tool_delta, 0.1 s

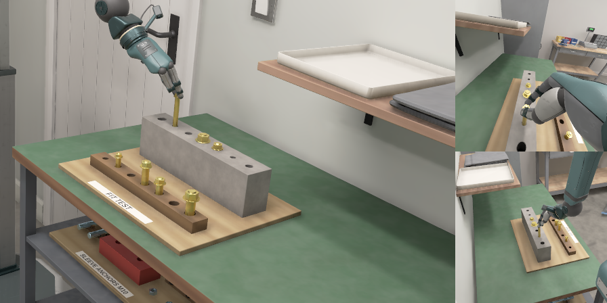R -61 468 1492, 50 84 21, 41 -2 -91, 2, tips 16 34 124, 17 56 125, 6 45 63. Base. Camera 657, 4 37 93, 99 -11 0

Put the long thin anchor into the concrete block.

R492499512500500500498t503522491i503477490m500500500 B500500500
